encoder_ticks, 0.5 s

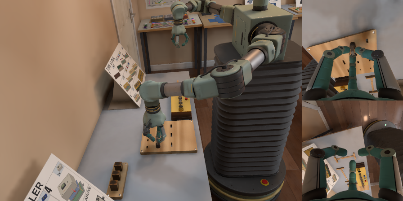R joints 98 67 -88 122 -123 117 61, 395 -330 200, 0 0 -100, -71 71 0, 30, tips 0 -23 132, 20 11 133, -20 11 133. L joints 89 55 -104 80 -115 91 13, 533 413 71, 0 0 -100, 97 25 0, 15, tips 0 16 147, 14 -8 147, -13 -7 147. Torso joints 361. Base. Camera 441 1134 732, 11 -83 -54, -99 -6 -11
3158,2809,1042,3440,651,3384,2744,30,0,-23,132,20,11,133,-20,11,133,3066,2677,868,2963,743,3078,2192,15,0,16,147,14,-8,147,-13,-7,147,361,0,0,2048

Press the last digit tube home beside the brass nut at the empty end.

3158,2809,1042,3440,651,3384,2744,30,0,-23,132,20,11,133,-19,12,133,3066,2677,868,2963,743,3078,2192,0,0,1,139,-5,3,135,7,4,134,361,0,0,2048
